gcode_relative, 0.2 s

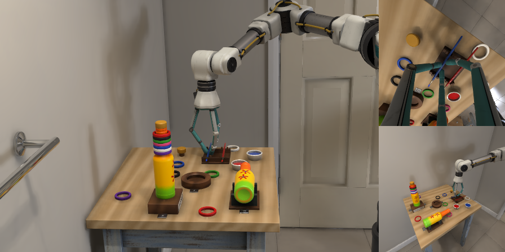R 579 -211 29, 0 5 -100, -100 -6 0, 15, tips 0 -6 199, 16 9 199, -15 8 200. Camera 337 1419 636, 17 -94 -30, -98 -17 -5

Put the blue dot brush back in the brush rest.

G91 G1 X0.0 Y0.0 Z0.0 A0.0 B0.0 C0.0 S0.0
M100 (thumb) 0.0 -7.3 3.5
M100 (index) 0.1 6.5 2.1
M100 (middle) -0.8 7.0 0.1
